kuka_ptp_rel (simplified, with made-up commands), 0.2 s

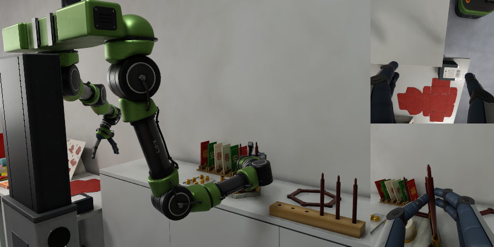R joints 16 10 91 87 -77 11, 695 -202 163, 94 34 -1, 34 -94 0, 6, tips 0 -13 145, 12 11 146, -12 11 147. L joints 42 73 3 154 106 138, 529 683 85, 0 0 -100, -100 0 0, 126, tips 0 75 145, 12 -74 147, -12 -74 147. Torso joints 761. Base. Camera -490 -996 509, 70 70 -14, 71 -71 -3

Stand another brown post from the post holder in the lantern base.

R: PTP_REL {A1 0.02, A2 -0.02, A3 -0.95, A4 0.23, A5 0.02, A6 -1.00}
R: GRIP(0.0)
L: PTP_REL {A1 0.00, A2 -0.03, A3 0.05, A4 0.00, A5 0.03, A6 -0.01}
